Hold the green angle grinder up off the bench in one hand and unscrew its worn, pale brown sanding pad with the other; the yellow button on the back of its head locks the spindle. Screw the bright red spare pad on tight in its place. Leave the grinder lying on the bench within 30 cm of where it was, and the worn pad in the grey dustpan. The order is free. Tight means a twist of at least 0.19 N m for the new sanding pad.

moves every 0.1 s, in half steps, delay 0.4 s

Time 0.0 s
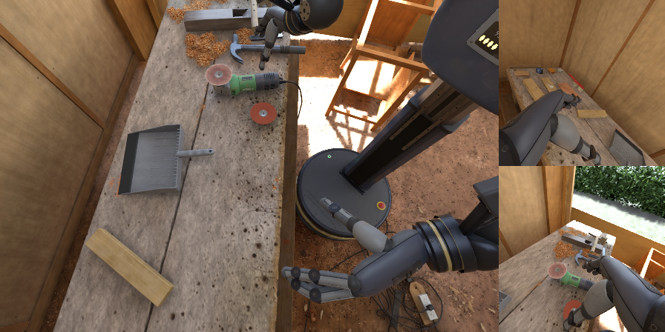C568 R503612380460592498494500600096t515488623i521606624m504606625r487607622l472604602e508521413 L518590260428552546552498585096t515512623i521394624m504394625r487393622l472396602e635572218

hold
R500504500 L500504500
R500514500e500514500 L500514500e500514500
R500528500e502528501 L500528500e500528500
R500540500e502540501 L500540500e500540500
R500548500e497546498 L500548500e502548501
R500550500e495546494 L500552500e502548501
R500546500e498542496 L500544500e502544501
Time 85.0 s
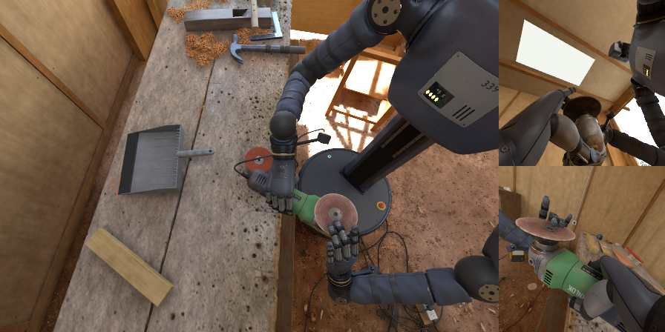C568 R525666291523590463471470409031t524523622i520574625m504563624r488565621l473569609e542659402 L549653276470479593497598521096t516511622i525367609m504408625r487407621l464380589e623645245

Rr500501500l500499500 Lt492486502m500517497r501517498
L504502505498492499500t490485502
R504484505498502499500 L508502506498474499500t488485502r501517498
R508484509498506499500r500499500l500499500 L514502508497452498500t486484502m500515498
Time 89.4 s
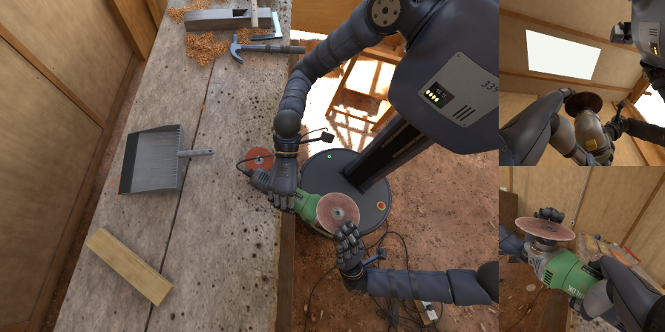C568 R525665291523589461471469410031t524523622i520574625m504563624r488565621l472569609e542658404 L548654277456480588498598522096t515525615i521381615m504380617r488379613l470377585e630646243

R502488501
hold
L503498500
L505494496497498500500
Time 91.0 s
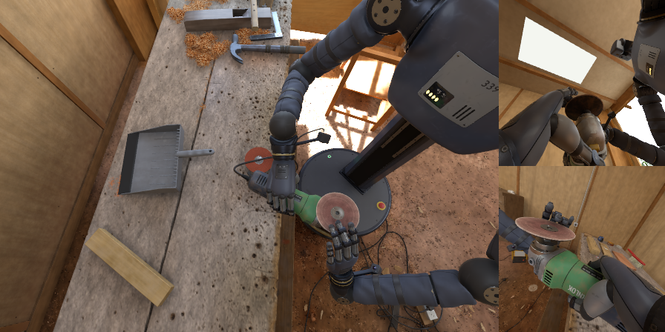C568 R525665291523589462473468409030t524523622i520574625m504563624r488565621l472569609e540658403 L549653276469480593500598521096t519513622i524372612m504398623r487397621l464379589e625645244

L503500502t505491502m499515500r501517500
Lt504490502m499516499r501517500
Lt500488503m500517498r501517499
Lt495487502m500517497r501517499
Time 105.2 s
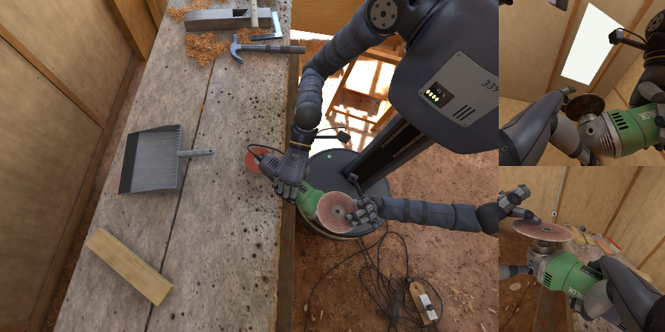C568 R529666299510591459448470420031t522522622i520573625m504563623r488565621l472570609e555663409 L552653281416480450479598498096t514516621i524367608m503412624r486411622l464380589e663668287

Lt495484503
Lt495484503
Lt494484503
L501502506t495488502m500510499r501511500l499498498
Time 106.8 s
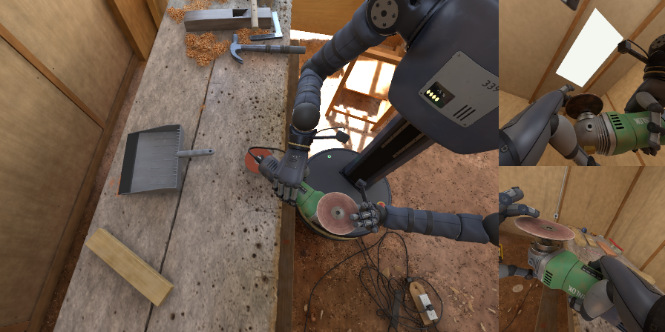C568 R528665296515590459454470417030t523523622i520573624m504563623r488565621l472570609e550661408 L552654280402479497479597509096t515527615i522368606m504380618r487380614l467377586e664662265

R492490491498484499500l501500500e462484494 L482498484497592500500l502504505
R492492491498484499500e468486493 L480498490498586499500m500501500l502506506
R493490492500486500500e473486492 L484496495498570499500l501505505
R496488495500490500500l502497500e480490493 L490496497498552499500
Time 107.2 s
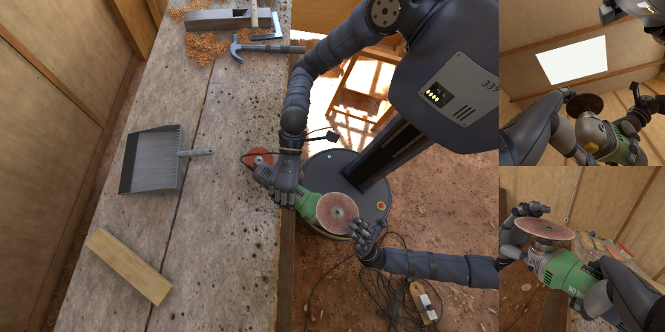C568 R526665294520590461465470412030t523523622i520574624m504563623r488565621l471569609e542658407 L550654277424478561488597520096t515526615i521380615m504379617r487379613l470377586e648650244

Re487494497 L497498500500528500500
L500498500500510500500
hold
Rl500499500
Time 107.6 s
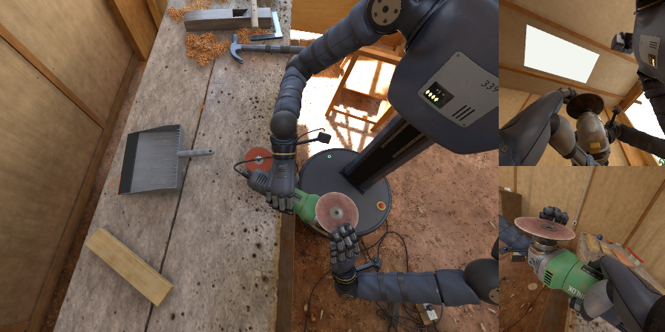C568 R525665291524590463472469409030t523523622i520574624m504563623r488565621l472570609e537656405 L548654276466479592499598522096t515526615i521381616m504380617r487379613l471383592e624645244

Lt503503500i502501502m500506506r499506505l493497497
Lt505497504i503492496m500513505r500516506l492496496
R500490503 Lt506487508i503491495m499516504r499517506
L503498502t498482508i502490494m500517503r500517505
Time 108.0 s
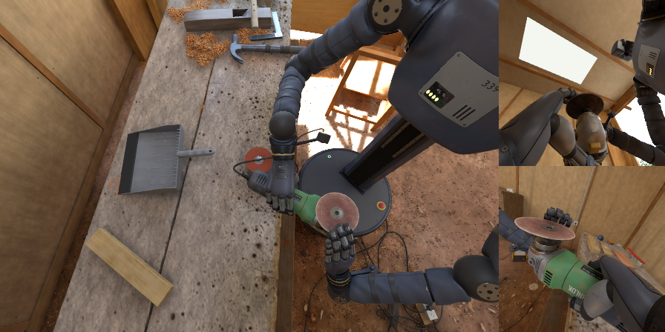C568 R525665291524590463473469409030t524523622i520574624m504563623r488565621l473569609e537655405 L548654276470479593500598522096t515526615i521381616m504380617r487379613l471383593e622645245

Lt496478506i501494496m500515502r500517503
Lt496482503i500496497m500513502r501517502
Lt495488501m500514501r501517501
Lt492494500m500515501r501517501
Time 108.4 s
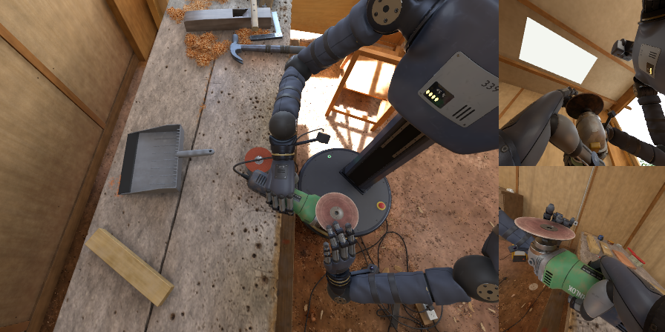C568 R525666291524590463472469409030t524523622i520574624m504563623r488565621l472569609e537656405 L548654276470479593500598522096t520516622i525372611m504397623r487397620l464380589e622645245

Lt492495500m500515500r501517500
Lm501516499r502517500
Lm501517498r502517500
Lm501517498r502517499
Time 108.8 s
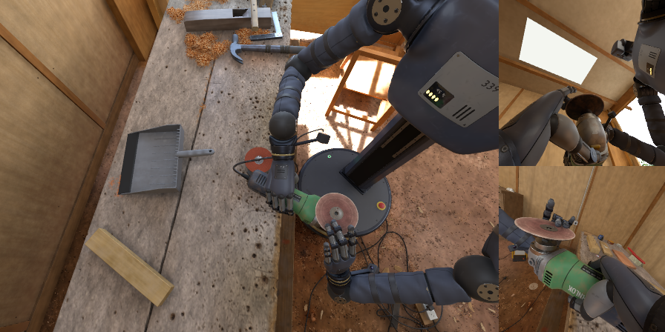C568 R525666291523590463473470409030t523523622i520573624m504563623r488565621l472569609e537656405 L548654276470479593500597522096t515511622i525368608m504406625r487405622l464380589e622645245

Lm500516498r502517499
L502504504498496499500m500516498
R502482504497502498500 L506504505498480499500
R505482506497506498500 L512504507501460498500m499515498
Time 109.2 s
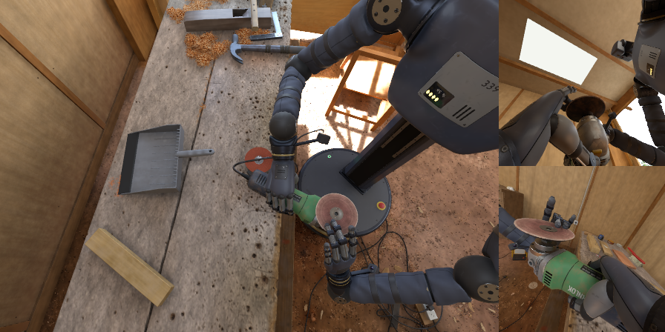C568 R525666292523590463473470409030t523523622i519573625m504563623r488565621l472569609e537656405 L548653276470478593500597523096t513515620i525368608m504411625r487410622l464380589e622645245

R508482509498510496500 L520504510501438498500t494488502r501515499
R510482513496512495500 L523504513501424498500
R510484513495514496500 L522504517501420498500t494488502m499515499
R509486514497514498500 L518504519501418498500m500514499
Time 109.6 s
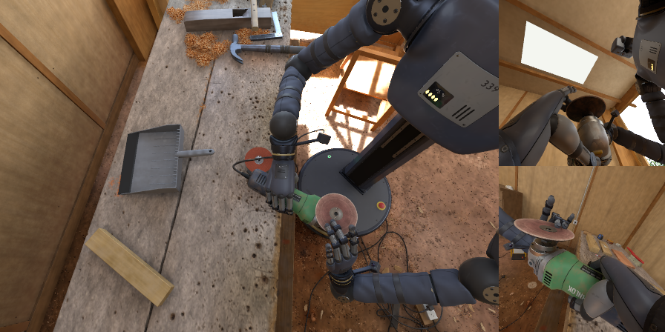C568 R525666292521590463471470409030t523523622i519573625m504563623r488565621l472570609e538656406 L548653276456478587496597522096t513516620i525368608m504412625r488411622l464380589e630646243

R509484514495514496500 L514504521501418498500e585538557
R510482513495516496500 L513504523502418497500t498489502e567542577
R510482513495516496500 L509504524502416497500m501515499e551548597
R510484513495516496500 L506504525501416498500t500489502m502515499
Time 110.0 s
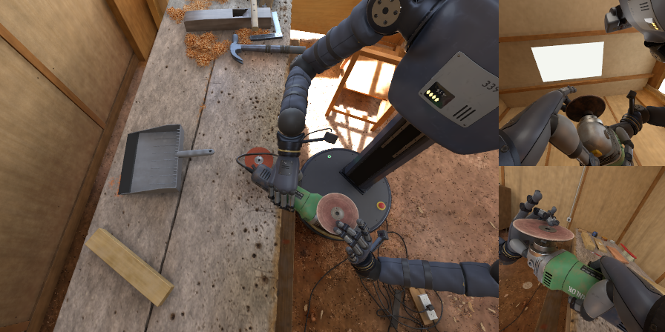C568 R527666294518591461463470412030t523523622i520573625m504563623r488565621l472570609e543658408 L550653277416478549484597517096t511516620i525368608m503412625r487411622l464380589e653653247

R511486511496516495500 L502504527501418498500
R510484510496516495500 L498504526504418498500t500489502m502516498
R511486509495516496500 L496506525504420498500m501517497
R514486508495514496500 L495506524502426497500t499490502
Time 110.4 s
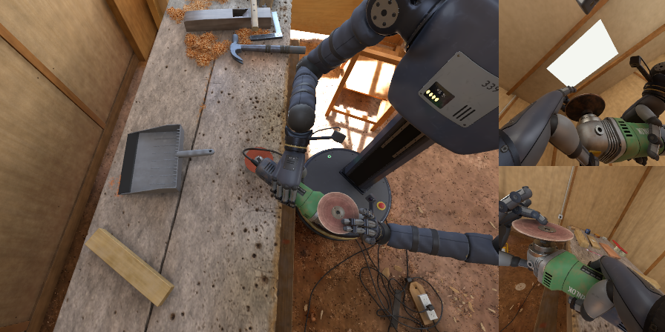C568 R528666297513590459454469417031t522522622i520573625m504563623r488565621l472570609e549660409 L551653279403478492477597506096t511515621i525368608m504412625r487411622l464380589e664662266

R512484507496512495500 L493504520502440497500t497489502m500517497
R510484503496510495500 L492504517501456498500t496489502
L496506512501476498500t495489502m499517497
R508484499497502498500 Lt494488502
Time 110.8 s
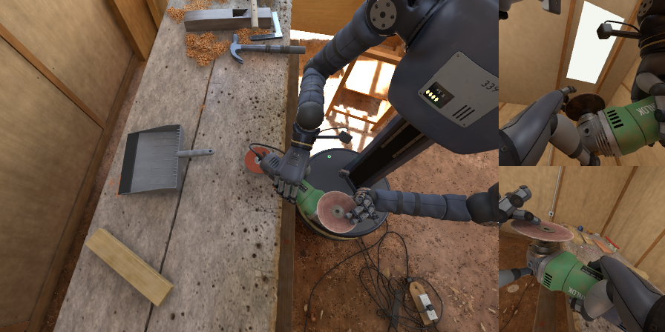C568 R529666299509590458445469422030t522522622i520573625m504563623r488565621l472570609e556663410 L551653281423479439478597494096t513515621i525368608m505412625r487411622l464380589e659669295

L501504506501498498500
Lm501517497
Lt497491502m502513498r501511499
Lt499497501m501504500r501504500
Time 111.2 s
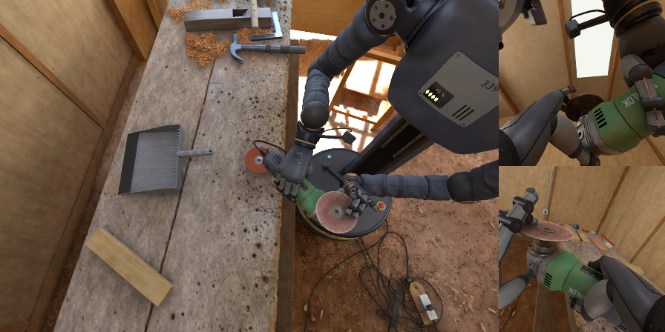C568 R530666300507590458442470424030t521523622i520573625m504563623r488565621l472570609e559663409 L551653282438479425480597490096t512516621i525368608m503412625r487411622l464380589e654669304

Lt500501499i500499499m500499500r500499500l500499499
Lt500502499i500498498m500498500r500498500l499498498
L502504504501504498500t501503498i500496496m500499500r500499500l499498497
R501486498495496496500 L506504499500524500500t499504498i500496496m500499500r500499500e525500461
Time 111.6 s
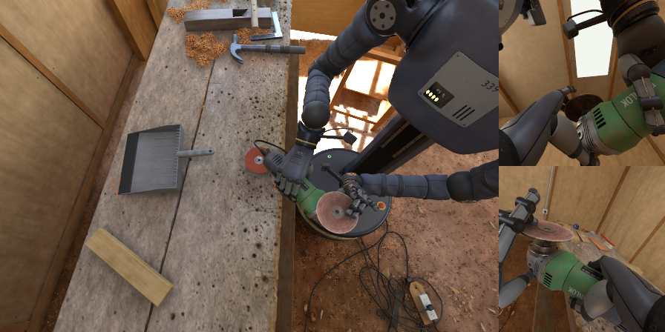C568 R530666300507590458442469424030t522523622i520573625m504563623r488565621l472570609e559664409 L551653282438479424480597490096t512516621i525368608m503411625r487410622l464380589e653669304

R498488496498490496500 L510502493500548500500t502510494i498497495m501483498r501485498l503498498
R493488492498486496500 L512502484500570500500t502508495i497504501m501473491r501473490l504497496
R492488491497484498500 L513502477499588502500t501503498i497509506m502471488r502472488l504496496
R489490491498482499500 L508500476499594502500t502499500i498511509m501487493r501485492l503498497e525458335
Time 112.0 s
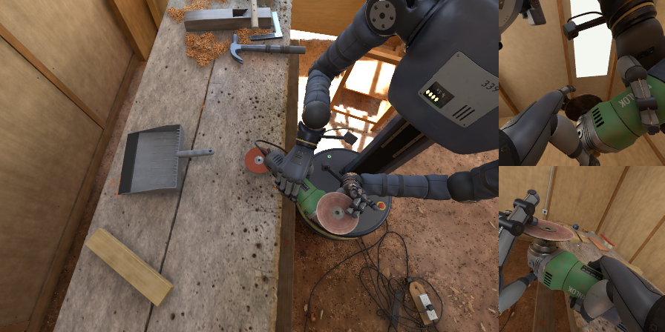C568 R530665299507590457442469425030t522523622i519573625m504563623r488565621l472570609e559664409 L551653283436480426480598491096t512519619i525365606m502406626r486405622l463378587e654669304

R489492491500482500500 L504500475499594502500i499510508m501499498r500498499e497448342
R489490491500482500500 L498500476499594502500i500509506r499504502l502500500
R489490491500482500500 L494500478500594500500i500506504l502502502
R490490490498482499500 L491498478500594500500r500502501l502503504
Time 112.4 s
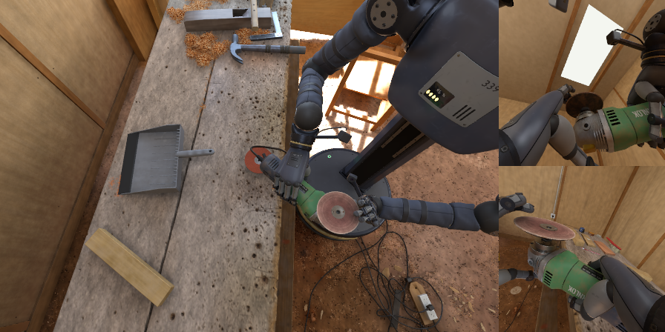C568 R529665297514590458451469419030t523523622i520573624m504563623r488565621l472570609e551661409 L552654280404479480478597504096t513526615i521371609m504376616r488375611l468376585e665664272

R490490490498482499500 L487498480500594500500l502505505
R492488491500482500500 L484498485498592499500l501504505
R490488493500482500500 L482498491498586499500l501505505
R493492492500486500500 L484498495498570499500
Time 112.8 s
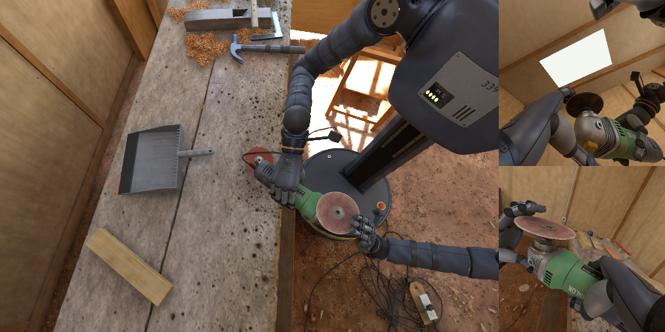C568 R527665294519590460462469413029t523523622i519573624m504563623r488565621l472570609e543658408 L551654278414478546484597517096t515526615i521380615m504380616r487379613l470377586e654653247

R496492495500490500500 L488498499498552499500
R500490500 L497498500498528499500
hold
R500488503
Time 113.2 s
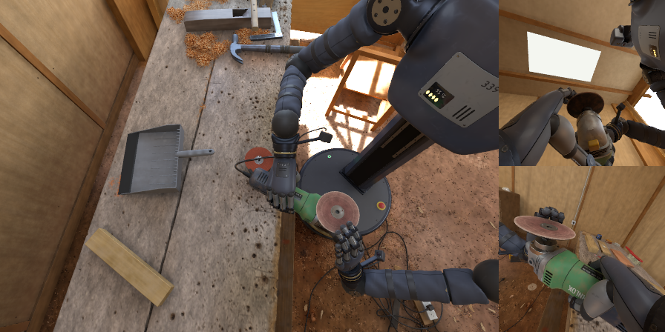C568 R525665292523590462472469409029t523524622i519573624m504563623r488565621l472569609e536655406 L548654276457479588497597522096t515525615i521380615m504380616r488379613l471383592e629647244

L502498501
Lt502503500i502501502m500506506r499506505l493497497
Lt505497504i503492496m499512505r499517506l492496496
Lt506487507i503491495m499515504r499517506
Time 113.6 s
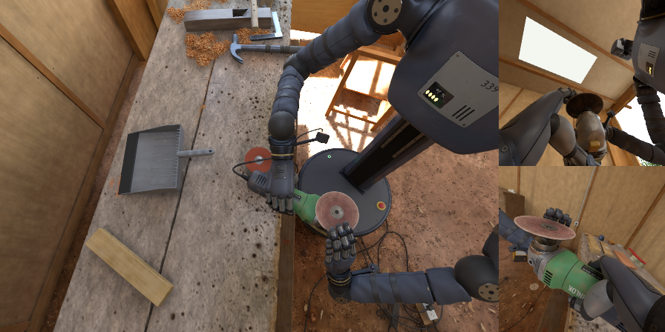C568 R525665291524590463473469409029t524523622i519573624m504563623r488565621l472569609e536655405 L548654276469480593500598521096t515525615i521380615m504380616r488379613l471383592e623645245

Lt499482507i502490494m500517503r500517505
Lt496480506i501494496m500514503r501517502
Lt496487503i500496497m500513503r501517502
R500488500498498499500 Lt496495501m500513502r501517501
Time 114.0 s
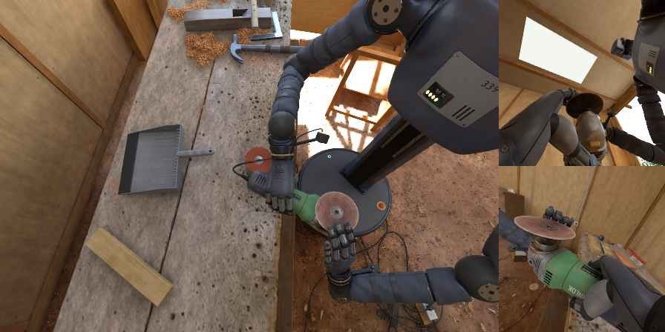C568 R525666291524590463473469409029t524523622i519573624m504563623r488565621l472569609e536655405 L548654276468480593500598522096t518525617i523377614m504388621r487390619l465380589e623645245

R502486501 Lt494497500m500514501r501517501
Lt495497500m501516500r501517501
Lm501517499r502517500
Lm501517498r502517500
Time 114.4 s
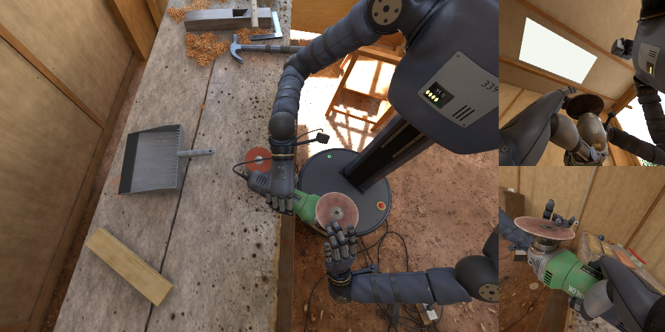C568 R525666291524590463473470409030t523523622i519573624m504563623r488565621l472569609e536655405 L548654276468479593500598522096t517511623i525368609m504403625r487402621l464379589e623645245

R500482500 Lt497493502m500517498r502517499
Lm500517498r502517499
L504504505498498499500t496491502m499516498r501516499
R502480504496502495500 L508506506498480499500r501516499
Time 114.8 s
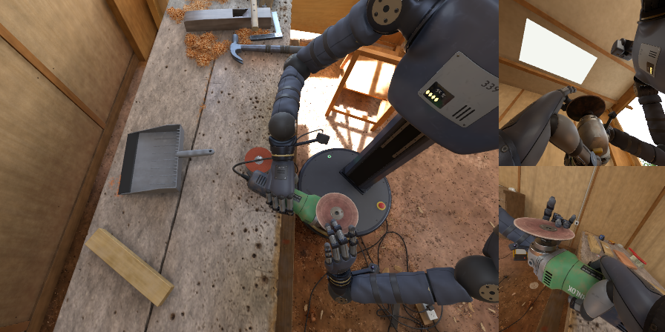C568 R525667291523590464474470408030t523523622i519573624m504562623r488565621l472570609e536655405 L548653276468479592499598522096t515516620i524368608m505410625r488409622l464379589e623645245

R504480508496506495500 L514506508501458498500r500515499e572510485
R507480510496510495500 L521506511501438498500t495490502m499514499r500514499
R509480512495514496500 L525504514501422498500m500514499r501513499
R510482513495516496500 L523506515501416498500t495491502m500513499r502512499
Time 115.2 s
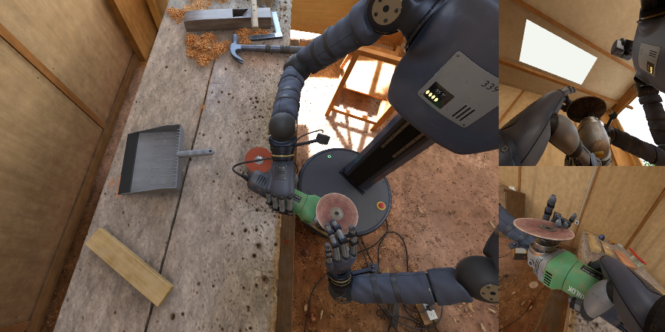C568 R525667292523590464474470408030t523523622i519573624m504562623r488565621l472570609e536655406 L548653276463479590498598522096t514517620i524368608m504413625r488412622l464379589e626646244

R510482513496516495500 L520504520501414498500m501514499r503511498
R509484514496516495500 L516504522502414497500t498491502m502514499r503510498
R509480514494516495500 L513506525502414497500t499491502e567546587
R510480513494518495500 L509506527501414498500t501492502m502515498e545550605
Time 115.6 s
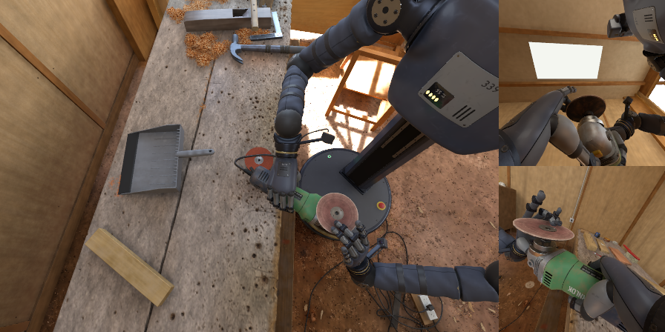C568 R526666294519591462466470411030t523523622i519573624m504562623r488565621l472570609e540657408 L550653277422478559486597519096t512517620i524368608m503412625r487411622l464379588e649651245

R510482513496518495500 L507506528501414498500t502492502r501511499e525552625
R511484511496518495500 L502506527502414497500t503493502m500516497r500512500e503548641
R513484510494516495500 L497504528502414497500t503493502m499516497r500513500e479538645
R513484510495516494500 L495506526501422498500m498516497r499514500
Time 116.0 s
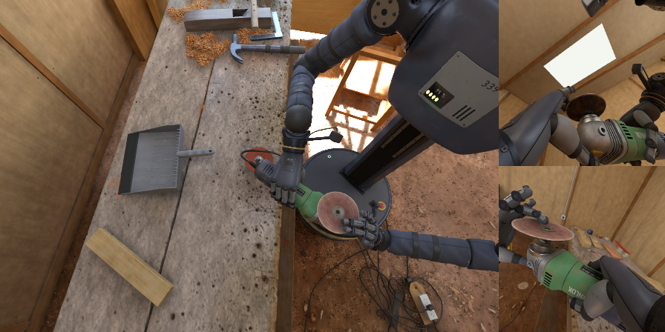C568 R527666296515591460457470415030t522523622i519573624m504562623r488565621l472570609e545658409 L551653279403478509479597510096t511516620i524368608m505412626r488410621l464379588e662658256

R512484507495514494500 L496506522503434500500m498516497
R512484504495512494500 L495506516503450500500t500492502
R510484503496510492500 L495504514501464498500t498492502m501516497r502513499
L498504509500480500500t497492502m504516497r503511498
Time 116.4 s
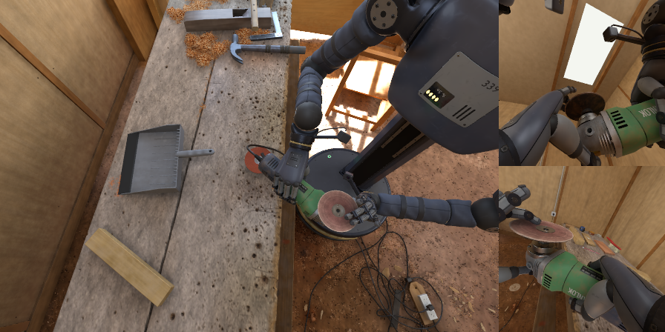C568 R529666299510591459447469421031t520521622i519572624m504562623r488565621l472571609e553662410 L552653281420478445478597494096t515516621i524368608m503412625r487412622l464379588e661669290

L501504508t496492502m506516497r505510498
Lt495492502r505509498
Lt494491502m505516497r505509498
Lt494491501r502509499
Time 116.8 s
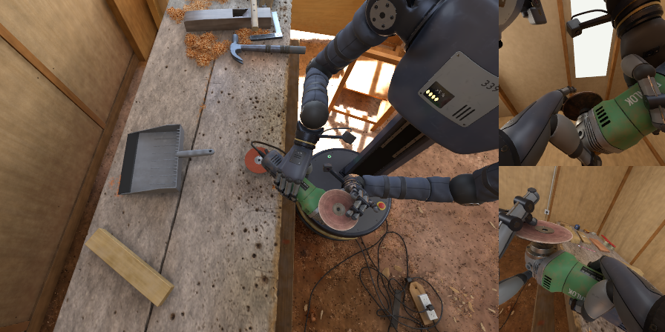C568 R530666300507591458444469423031t520521622i519571624m504562623r488565621l472571609e557663410 L551653282438480425481598489096t515516621i524368608m502413625r486412622l464379588e654669303

Lt494491501m501516497r499510499
Lt494491501m498516497r496510500e493502480
Lm496517497r495512501e489502451
Lm496517497r495513501e485502438
Lm497517497r497514501e480498434
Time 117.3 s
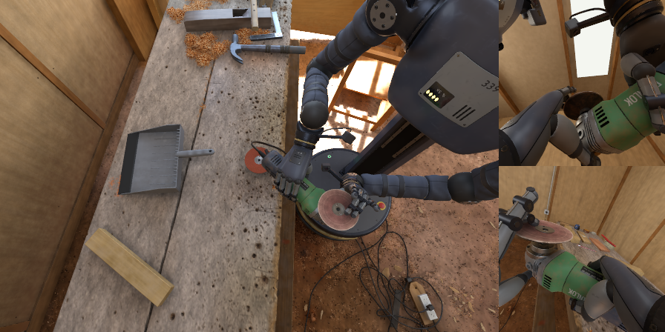C568 R530666300508590458443469424031t520521622i519571624m504562623r488565621l472571609e557663410 L551653282438480424480597490096t513516621i524368608m508412625r491411621l464379588e654669304

Lt499493502r500514500e476496436
Lt501493502m503517497r504514499e472492438
Lt503493502m506516497r507513499e468490440
L502504504502500501500t504493502m506516497r507511498e465488443
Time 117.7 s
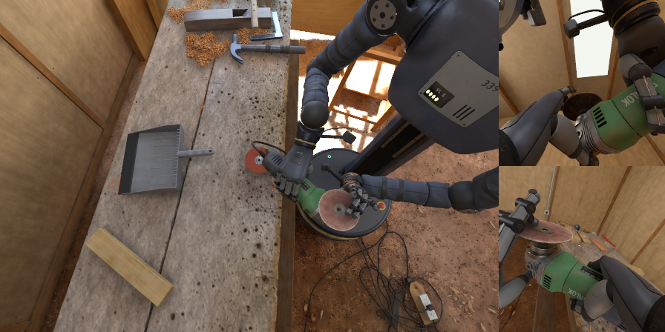C568 R530666299508590458444469423031t520521622i519571624m504562623r488565621l472571609e557663410 L551654282438479424481598489096t510515620i524368608m501412625r484411622l464379588e651669292

L501504506502492501500t504493502m506516497r507510498e465492470
L500504510502478501500t503493502r505508498e465500513
L496504515502470501500t501493502r503509498e464504543
L495502516503468502500t499493502m499516497r498509499e463506552
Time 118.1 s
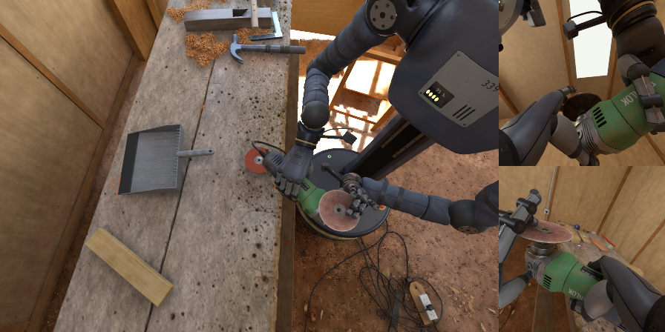C568 R530666300507591458443469423031t520521622i519571624m504562623r488565621l472571609e557663410 L551653282438479424481598489096t513516621i524368608m504412626r487411622l464379588e645667278

L493502515504466501500t498493501m496516497r494510499e460502552
L495504514503464500500t498492502m494517497r494511499
L496502512502472501500m495517497r494512500
Lt503494502m497517497r496514500
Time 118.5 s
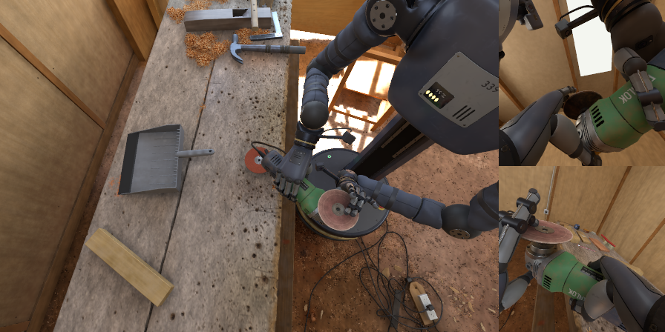C568 R530666300507590458443469424031t519521622i519571624m504562623r488565621l472571609e557663411 L551654282451480415482598488096t515516621i524368608m508412626r492410621l464379588e638668283

Lt508494502m501517497r498514500
Lt511494502m504517497r502514500
Lm507516497r506514499
Lt504497501m503508499r503507500
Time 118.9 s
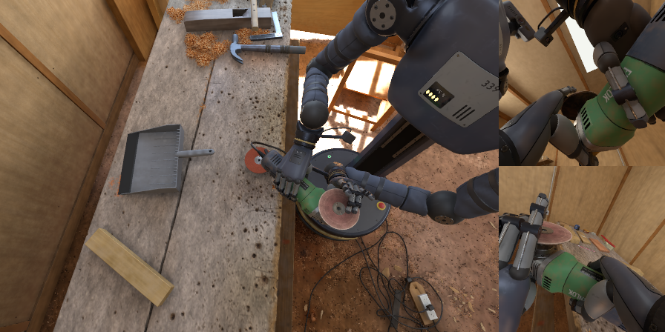C568 R530666300507590458444469423031t519521622i520571624m504562623r488565621l472572609e557663410 L551654283469482406487598486096t509515620i524368608m500411626r484411621l464379588e633668290

L501502508502498507500t497500500m498500500r498500500
Lt497502499i500499499m495499500r497499500l500499498
Lt498503498i500497497m498499500r498499500l499498498
R502486497498500493500 L506500502499514504500t500504498i500496496m498500500r498500500e518504499
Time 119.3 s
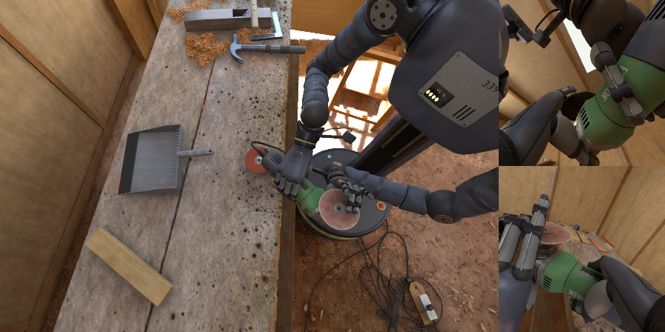C568 R529666300506591458444468424031t519521622i519571624m504562623r488565621l472572609e557663411 L551654283470482406487598485096t513515621i524368608m504411626r487411622l464379588e633668290

R497486498498496493500 L510500493499546504500t501507496i499496495m500491499r499492500l501499499
R495488496499492494500 L518502486498576503500t503511494i498501499m502478494r501481496l504499498
R493488492499486494500 L520502480496598505500t505507496i497507504m503472488r501475491l505498498
R492490491498482496500e455482503 L517500475496610505500t506502499i498511508m504479490r502479490l504498497
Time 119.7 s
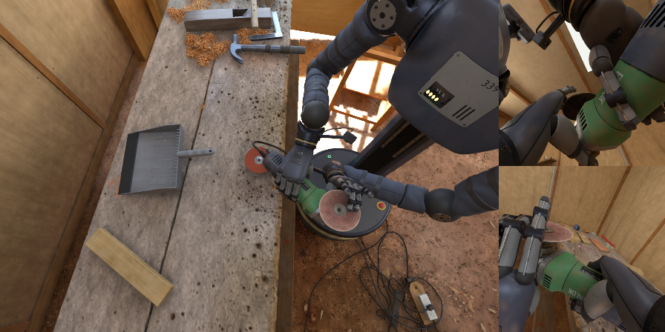C568 R530666299508590457443469424031t521521622i520571624m504562623r488565621l472571609e557663410 L550654284469482407485598486096t509518619i524366606m500406626r485405622l463378586e634668290

R489492491500484497500e456482502 L511500473496614502500t504498501i499511508m503493495r503490494l503499499
R489492494501484498500e457482500 L505500474496612502500t501498500i499510507m502502500r502499499l502500500
R490494493500484500500e460482497 L499498474499608502500t497499500i500507505r501503501l501500500
R492494494500486500500e465484496 L497498478497596500500t499500500i500504503m500502501l501501501
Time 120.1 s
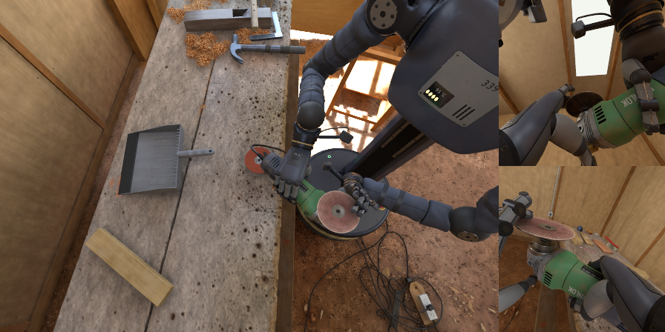C568 R529665297513590458449470420029t523523622i520572624m504562623r488565621l472570609e550661409 L552654282422480441478597496096t513528614i522368606m502381618r485383616l467376584e651663265

R494492495500488500500e471488495 L496498482498580499500l501503504
R497488498500492500500e478490496 L497498488498556499500l502504505
Re487494497 L500498497500526500500l502505506
Ll501505505
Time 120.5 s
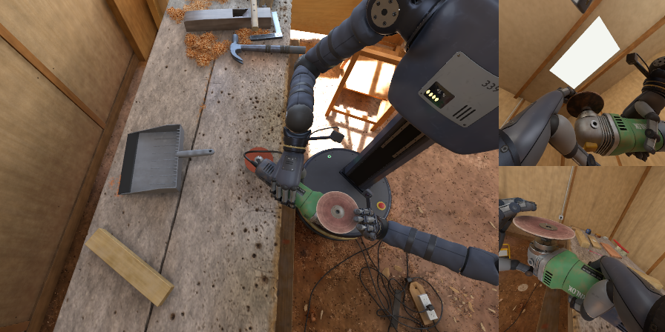C568 R527666295518590460458470414029t523524622i519573624m504562623r488565621l472570609e543658409 L551654279404478516480597512096t514526616i521380615m504380616r487379613l469376585e649646240

R502488504498498499500
R500488503 L502496501500500500500l500501501
hold
hold
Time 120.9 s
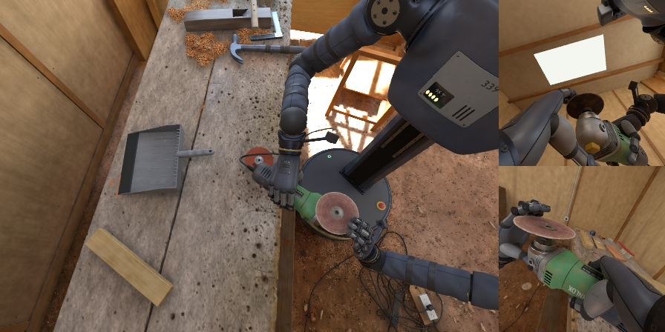C568 R526666294519590461461471413029t523524622i519573624m504562623r488565621l472570609e541657408 L551654278415479547485598517096t515526615i521381616m504380617r487379613l471382591e645642236

hold
Lt502502500i502501502m500506506r500506505l492496496
Lt505497504i503492496m500512505r500517506
Lt503486508i503491495m500515505r500517506
